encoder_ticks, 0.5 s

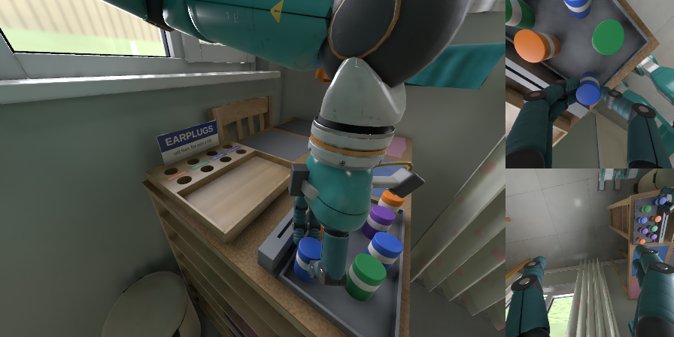R joints 118 74 -70 88 -64 114 137, 429 -270 465, 0 0 -100, 0 100 0, 126, tips 0 -75 146, 12 74 147, -12 74 147. L joints 81 50 -85 125 -105 77 -44, 323 107 62, -1 0 -100, -73 -68 0, 27, tips 0 22 145, 12 -22 146, -12 -22 147. Torso joints 480. Base. Head 46 31. Camera 171 64 277, 59 61 -52, 72 -70 0
3388,2889,1248,3052,1319,3345,3605,126,0,-75,146,12,74,147,-12,74,147,2970,2622,1076,3466,850,2926,1545,27,0,22,145,12,-22,146,-12,-22,147,480,0,0,2048,2569,2406

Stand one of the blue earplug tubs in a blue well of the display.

3389,2888,1248,3052,1319,3345,3606,126,0,-75,146,12,74,147,-12,74,147,3019,2712,1132,3514,947,2956,1473,12,0,14,142,12,-16,144,-12,-14,145,480,0,0,2048,2569,2406
